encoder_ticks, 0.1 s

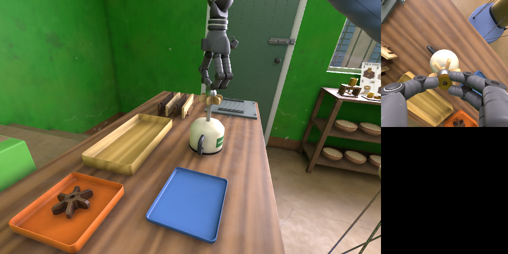R joints 130 24 -117 101 -74 34 27, 746 -82 239, 0 1 -100, -73 68 1, 18, tips 0 -23 158, 15 18 160, -15 18 159. Torso joints 523. Camera 586 527 394, 32 -84 -45, -93 -38 5
3532,2321,721,3200,1204,2436,2351,18,0,-23,158,15,18,160,-15,18,159,523

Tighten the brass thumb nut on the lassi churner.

3518,2325,746,3196,1177,2427,2629,3,0,-16,156,15,13,158,-15,15,157,522
